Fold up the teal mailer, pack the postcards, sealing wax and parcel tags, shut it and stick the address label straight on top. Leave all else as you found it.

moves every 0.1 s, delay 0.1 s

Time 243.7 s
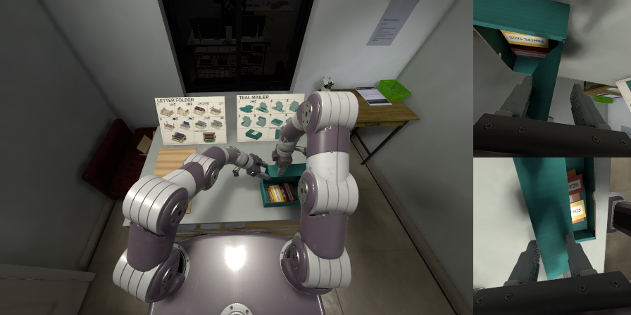C553 R551671363502600498507498400042e549558323 L541684366577564503495501600060e475602315

L483497496500499507500
L475498492499499511500
R499500499 L475505484499499515500
R499501498 L483517475499500517500
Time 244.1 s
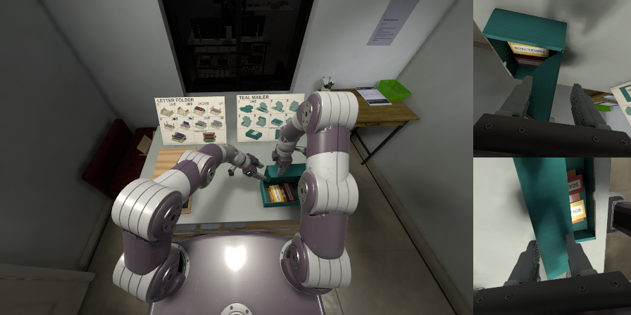C553 R551671363502600498507497400042e549558323 L533684364568573504494501600060e474597314

R499502497 L492526470499500517500
R499503495 L498529471499500516500
R499503495 L501526478499499511500
R499502496 L503520488499500505500
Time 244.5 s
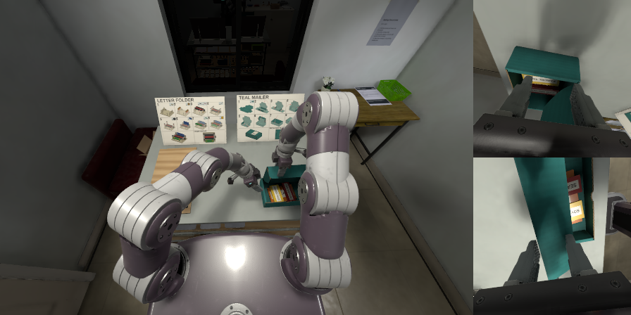C553 R551672362502600498507497400042e549558323 L530694353550587503493501600060e478593310

R499501498 L505516494
L505513498
L505510498
L503508498
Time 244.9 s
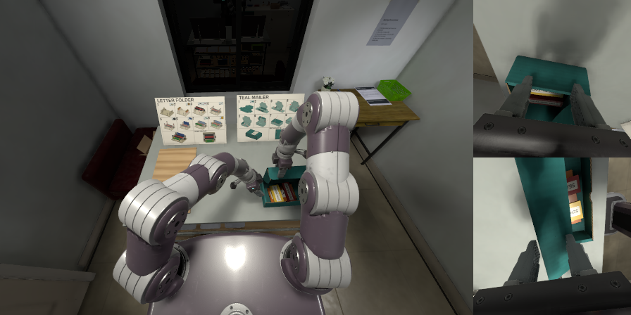C553 R551672361502600497507497400042e549558323 L532701350547588502493501600060e481597310

L502504499
hold
hold
hold
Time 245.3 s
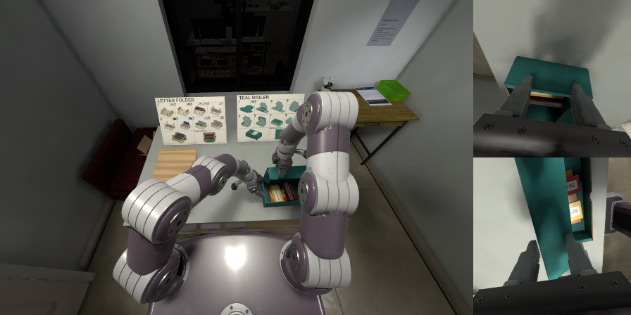C553 R552672361502600498507497400042e549559323 L533702351548588503493501600060e482599311

R500502496
R500505491 L500504499
R500510485
R501515480
R501519479501500501500
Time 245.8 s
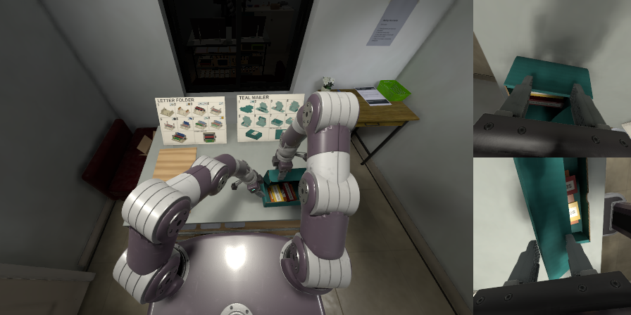C553 R552675358502600498507498400042e549559324 L533702351548588503493501600060e482599311

R501522481503500500505
R501524484506500499500
R501523487508500499503
R500516492508500500500
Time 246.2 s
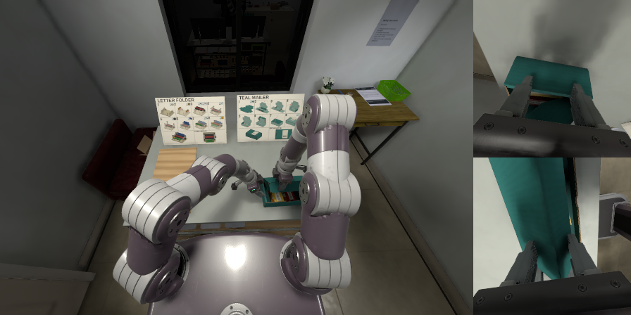C553 R552684350502600502508502400048e550561325 L534702351548588503493501600060e482599311

R499513494507500501500
R498511494506500500500
R498512493506500500500
R498512493505500500500
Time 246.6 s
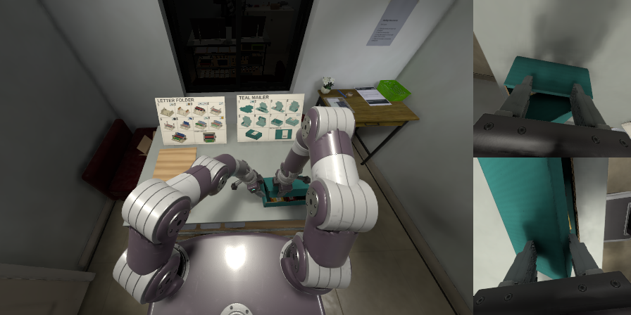C553 R553690347502599514507513401051e550567319 L533702351548588503493501600060e482599311

R499511494503500500500
R499508495
R499505497500500499500
hold
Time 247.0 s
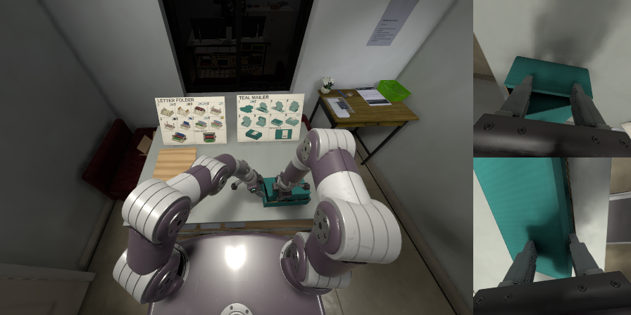C553 R553694345502598519507519402051e550572311 L533702351548588503493501600060e482599311

hold
hold
hold
R499501498498499500500
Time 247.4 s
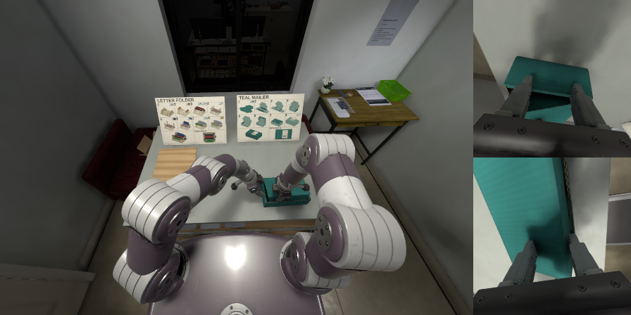C553 R553694344503598520507520402051e549574308 L533702351548588503493501600060e482599311

R499501496496499500505
R500502492493500501500
R500503490491500501508
R501506491488500500500
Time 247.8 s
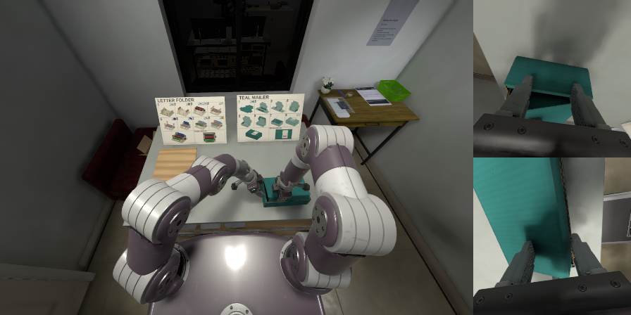C553 R553695342502599514507514401062e550572313 L534702351548588503493501600060e482599311

R502508494486499500500
R502510495486499500500e503507534
R501511497488500500500e501512517
R499508498493500501500e500510508
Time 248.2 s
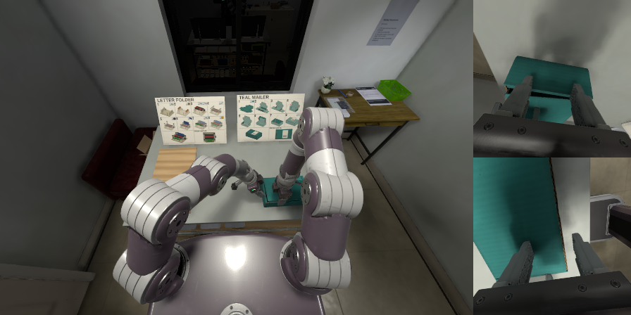C553 R553698340501600496508495400061e551572329 L534702351548588503494501600060e482599310

R500505499497500500500e500506505
R500503499e500503502
Re500502501
hold
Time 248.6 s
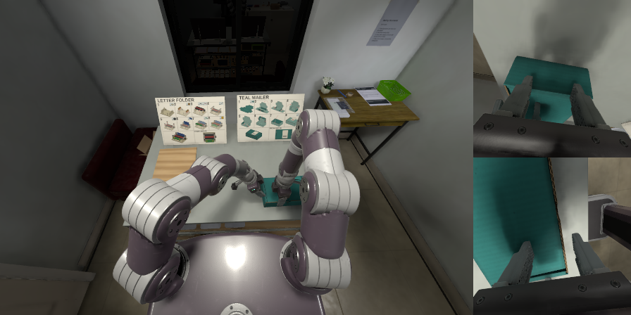C553 R553700340501600492508492401061e552575331 L534702351548588503493501600060e483599311

hold
R500495499 L498499498499500504500
R501487500500500500507 L496494497499500508500
R509477505501500500500 L493485497499500512497
R517470510502500500512 L489476497499500515486
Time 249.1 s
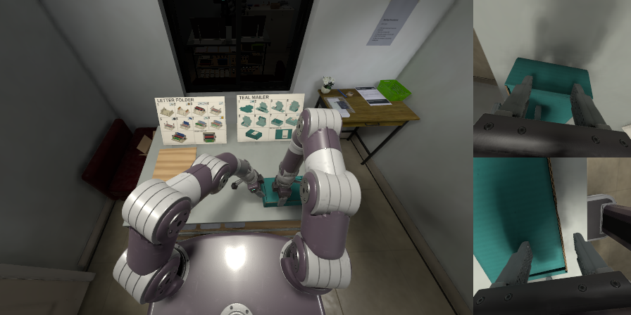C553 R553698340501600492508492401068e551573329 L533702350543590502493501600060e484597311

R526470516503500500500 L483476497498500518500
R531474520503500499510 L477481497498500519487
R533477522502500499500 L473485498499500519500
R531479521502500499504 L470486498500500518497
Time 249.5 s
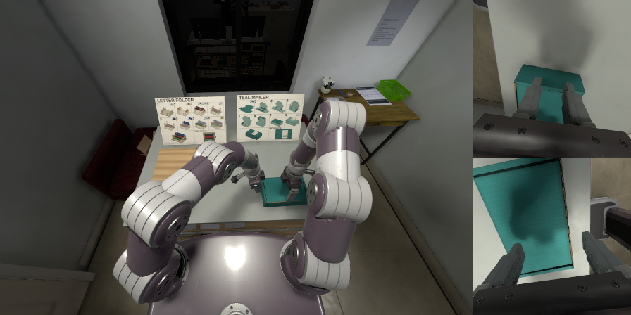C553 R563686347501600496508496400090e558564324 L526693350521598500493502600033e487585312

R523484516 L464488497503499512500
R514489509 L457491496506500504500
R506494503501500499500 L452494495509500498500
L449495495511500496500
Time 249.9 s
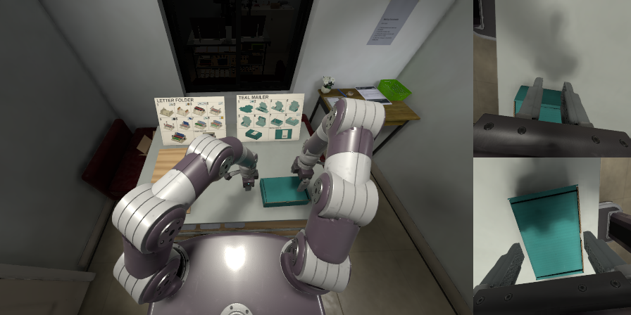C553 R573679353501600497508497400094e562562321 L511688348505600504493496600030e483577309

L449496495513499496500
L449496495514498497500
L448496495514497499500
Re500500500 L447496496514497500500e474490495
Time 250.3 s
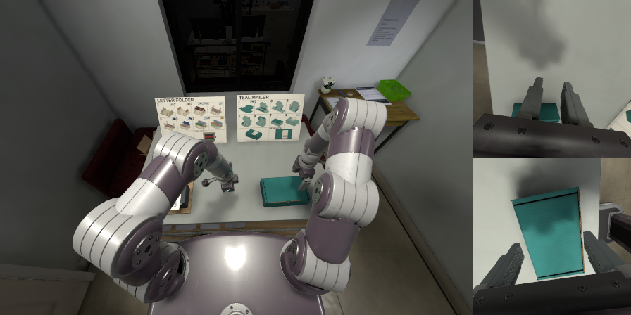C553 R574678354501600498508498400094e564562321 L491687347511597522491479597030e471570303

L446496496514496501500e474493497
L444497496515495502500e473499494
L444497496515494504500e474502492
L444496495515493505500e475503494
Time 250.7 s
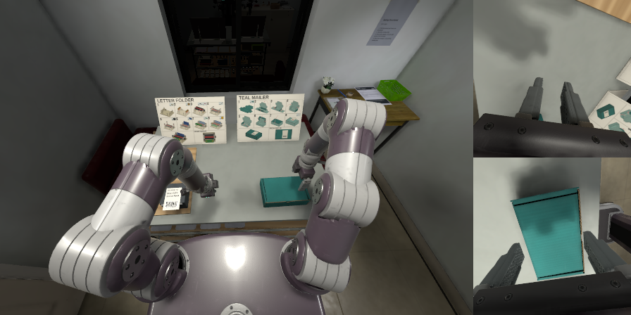C553 R574679354501600498508498400094e563562321 L470685346509590542486459590030e460567300

L444495495515492507500e476506495
L445496495515491509500e477509500
L446496495514491510500e477512504
L449496496513491510500
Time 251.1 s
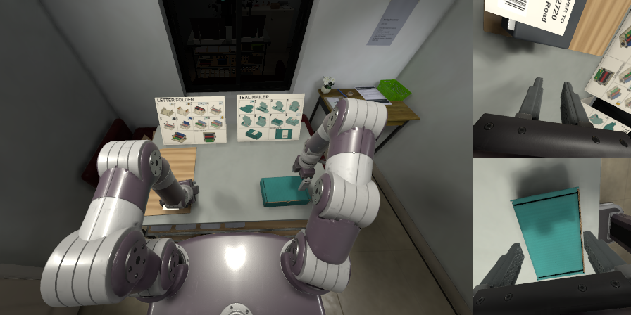C553 R574678354501600498508498400094e564561321 L447683344497579561481440578030e450569298

L460498496510492509500
L473498497506495507500
L486498497503497504500
hold
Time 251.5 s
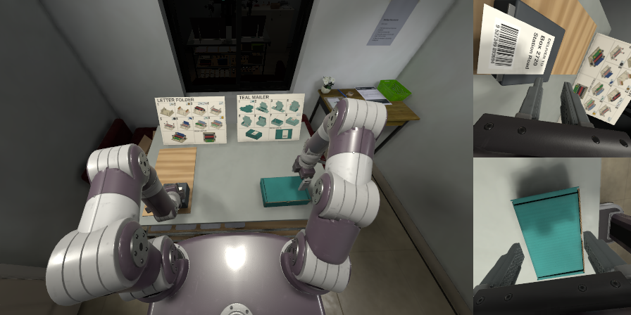C553 R574678354502600498508498400094e564562321 L431682343483569571482427566030e442573298

hold
hold
L497500497502502500500
L493500493504505499500
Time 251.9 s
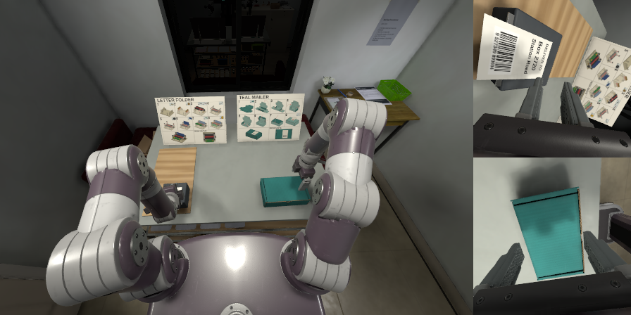C553 R574678354502600498508498400094e564562321 L430682343481568571482427566030e442574298

L489500488506510498500
L486501483508513497500
L485501481509515496500
L485501481510516496500
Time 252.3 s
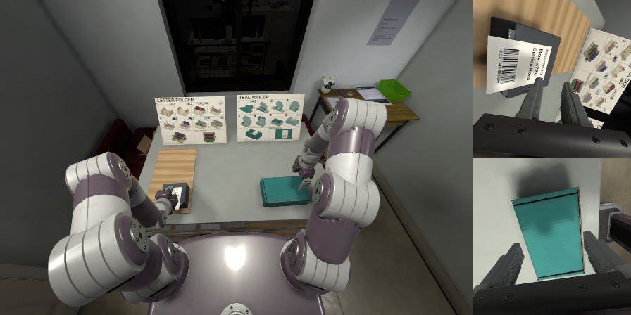C553 R574678354501600498508498400094e563562321 L426682338492562578488422561030e429578294

L485501481510516497500
L485501480510516497500
L486500480510516496500
L486501480510516496500
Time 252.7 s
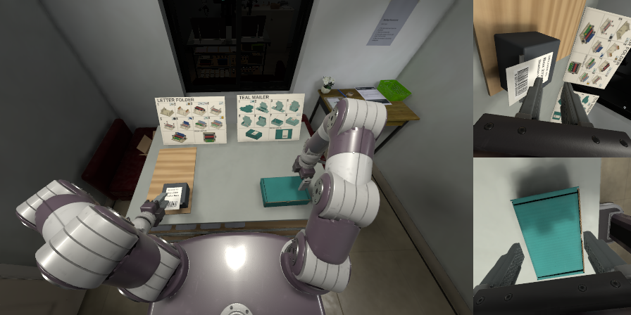C553 R574678354501600498508498400094e564562321 L420683331514550586497414551030e410585281

L486501480509515497500
L486501480509515497500
L486501481509516497500
L487501481510516497500
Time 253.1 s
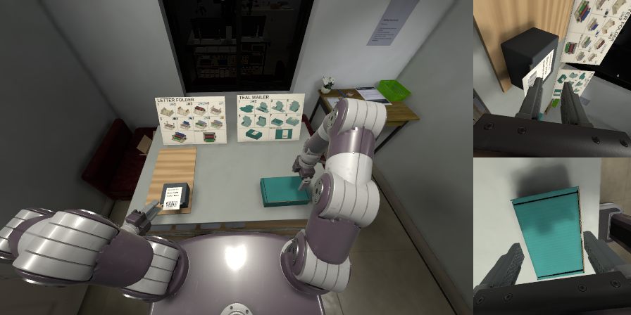C553 R574678354502600498508498400094e564562321 L414683323536536586502407538030e398594271

L488502483510516496500
L491504486509516496500
L496508491509516497500
L501511496510515497500
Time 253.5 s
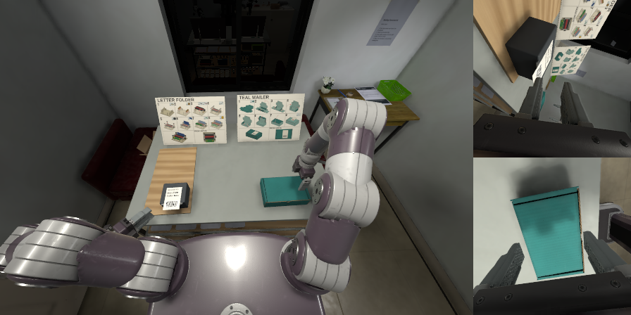C553 R575678354502600498508498400094e564562321 L408685316557521579504403523030e390606267

L506515502510515497500
L509517505509515497500
L513517508509514497500
L516515511508511497500
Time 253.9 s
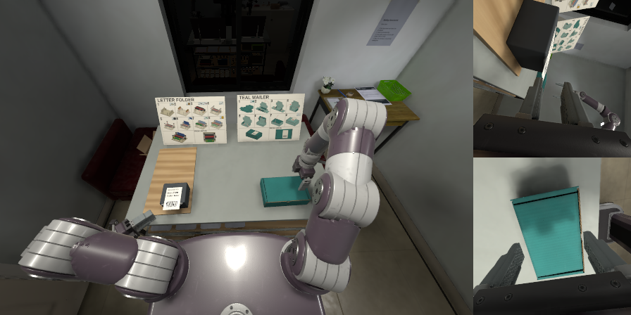C553 R575678354502600498508498400094e564562321 L410691316575508566503400508030e388622273

L517509511504506499500
L517503510501502500500
L516500509
L514499508
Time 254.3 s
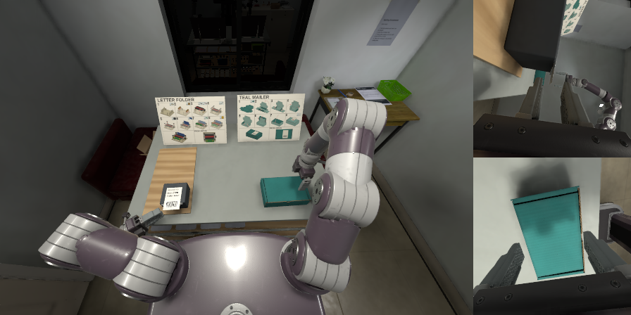C553 R575678354502600498508498400094e564562321 L416696320582501557501400501030e390630279

L510499506
L507500504
L504500502
hold
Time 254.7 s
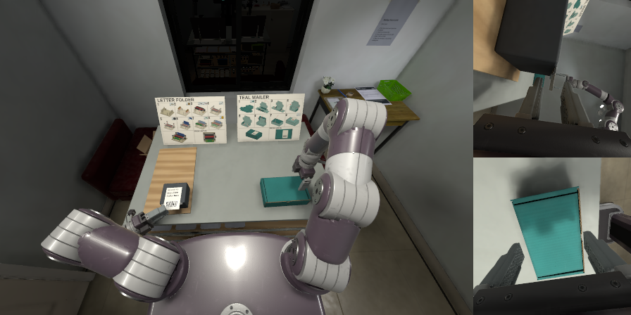C553 R575678354502600498508498400094e564562321 L421696324582501558501400501030e391630282

hold
L500499499500500500470
hold
L501499499
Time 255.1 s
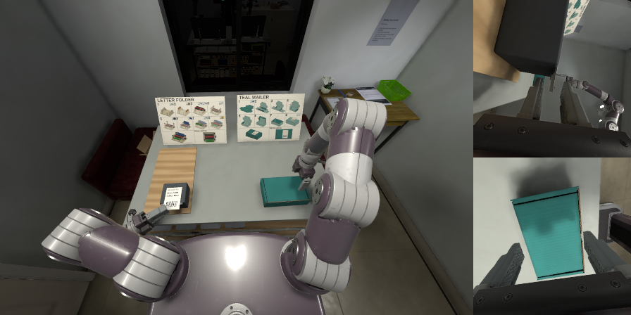C553 R575678354502600498508498400094e564562321 L421696324582501558501400501013e391630283

L501499499
hold
hold
L501495499
